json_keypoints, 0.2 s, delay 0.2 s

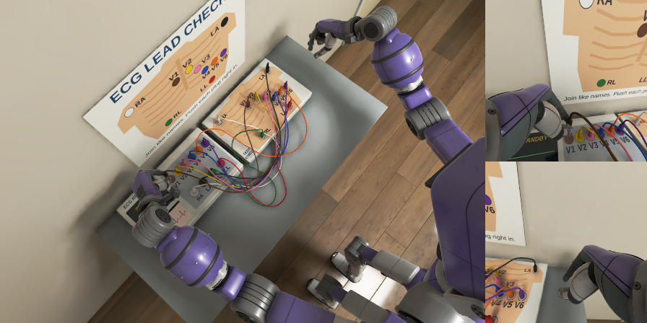R 654 -376 153, 12 35 -93, 96 -30 1, 6, tips 15 32 124, 16 62 125, 6 43 74, -10 40 66. L 723 217 151, 7 -53 -84, -99 -13 0, 0, tips 12 -35 124, 16 -56 126, 6 -45 63, -10 -44 55. Base. Camera 401 243 1054, 20 -21 -96, -75 -66 -1
{"right": {"points": [640.2, -417.9, 264.0, 641.9, -371.8, 152.5, 666.3, -379.4, 152.7], "thumb": [14.5, 32.0, 124.5], "index": [15.6, 62.0, 125.2], "middle": [6.4, 43.2, 74.4], "ring": [-9.8, 39.9, 65.6]}, "left": {"points": [714.6, 281.3, 252.4, 713.3, 215.8, 151.4, 733.3, 218.5, 151.4], "thumb": [12.3, -35.3, 124.4], "index": [16.0, -56.0, 125.7], "middle": [6.3, -44.9, 62.5], "ring": [-9.9, -43.7, 55.4]}, "base": [0.0, 0.0, 0.000]}

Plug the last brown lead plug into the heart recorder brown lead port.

{"right": {"points": [640.0, -418.0, 264.1, 641.9, -371.9, 152.6, 666.0, -379.3, 152.8], "thumb": [14.7, 32.0, 124.5], "index": [15.0, 61.1, 125.1], "middle": [6.3, 43.3, 73.8], "ring": [-9.8, 39.9, 65.7]}, "left": {"points": [714.5, 281.8, 251.3, 713.7, 216.9, 149.9, 733.5, 219.7, 150.0], "thumb": [15.4, -44.2, 121.4], "index": [17.0, -48.0, 122.7], "middle": [6.3, -44.8, 62.3], "ring": [-9.8, -43.5, 55.6]}, "base": [0.0, 0.1, 0.000]}
